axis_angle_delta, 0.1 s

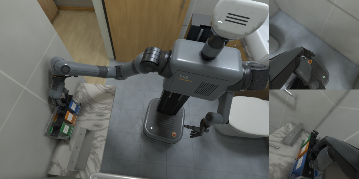R 314 -667 984, 11 0 -99, 99 -5 11, 23, tips 16 28 123, 25 67 124, 6 68 124, -14 43 56. L 195 139 662, 11 -76 -64, -26 -64 72, 96, tips 17 13 122, 29 -106 123, 6 -107 125, -18 -107 121. Base. Camera 510 -174 1700, -46 -15 -87, -28 96 -2

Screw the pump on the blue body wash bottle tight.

right position: 0.1 -0.1 -0.1; rotation: 0.00 0.00 -1.00 16.0; gripper: 0.8; thumb: 0.3 2.2 -0.7; index: -0.1 -1.0 -0.2; middle: 0.0 -1.1 -0.4; ring: 0.0 0.0 0.0
left position: 0.0 0.0 0.0
base: 0.0 0.0 0.0
